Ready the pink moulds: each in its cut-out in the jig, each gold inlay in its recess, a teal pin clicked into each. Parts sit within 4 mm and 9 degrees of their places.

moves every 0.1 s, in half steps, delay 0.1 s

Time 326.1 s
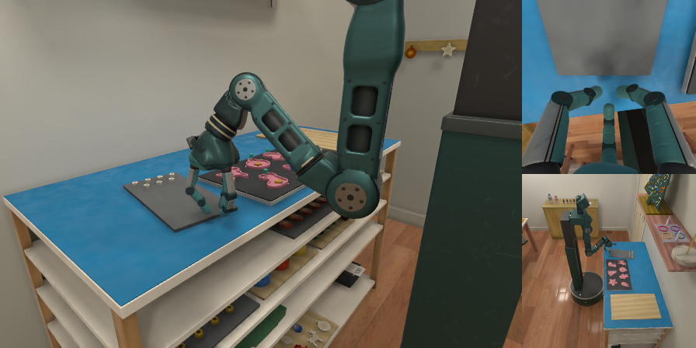C520 R474573402500600500598500519026t500479653i519511653m482510653e539556385

Re508490497
Re515478493
Re518472491
R502500499e515476493
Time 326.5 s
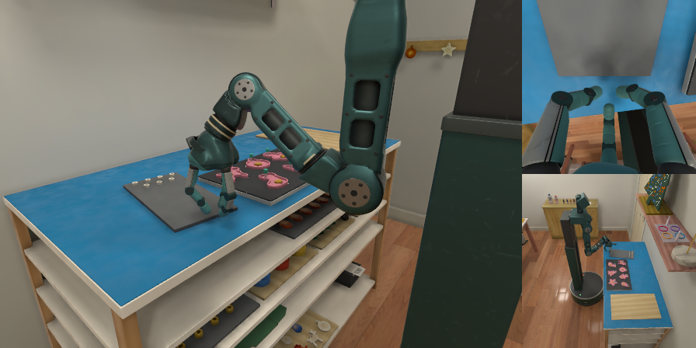C520 R473573402500600500598500519026t500479653i519511653m482510653e541552384

Re509486495
hold
hold
hold
hold
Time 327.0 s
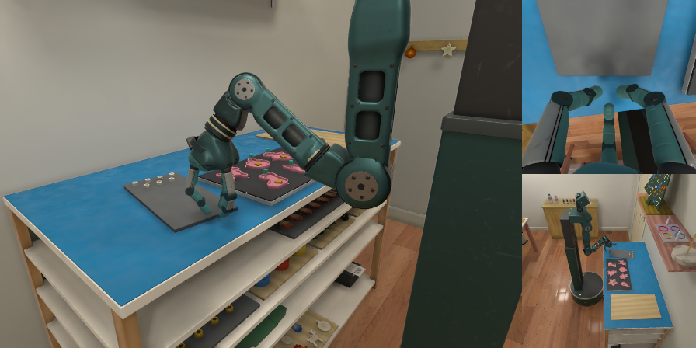C520 R474573402500600500598500519026t500479653i519511653m482510653e543550383

R500504500
R500512500
R500522500
R500528500
R500524500
